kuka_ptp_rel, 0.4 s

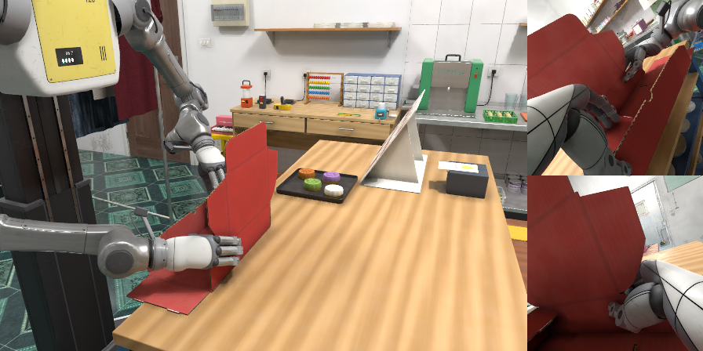R joints 5 30 -46 92 20 3 66, 545 -76 902, 17 87 -46, 96 -5 26, 0, tips 21 60 128, 24 73 135, 7 69 135, -12 66 131. L joints 2 43 -61 123 -17 -43 48, 416 102 921, 25 -13 -96, -77 57 -28, 61, tips 12 -11 134, 25 -89 135, 7 -88 135, -12 -85 132. Torso joints 914. Base. Camera 943 -759 1366, -38 85 -35, 91 41 -1

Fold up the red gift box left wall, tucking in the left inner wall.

R: PTP_REL {A1 -0.07, A2 0.01, A3 0.03, A4 0.08, A5 -0.04, A6 -0.02, A7 -0.02}
L: PTP_REL {A1 7.38, A2 6.30, A3 -5.98, A4 0.36, A5 8.71, A6 5.55, A7 -6.54}
L: GRIP(60.2)
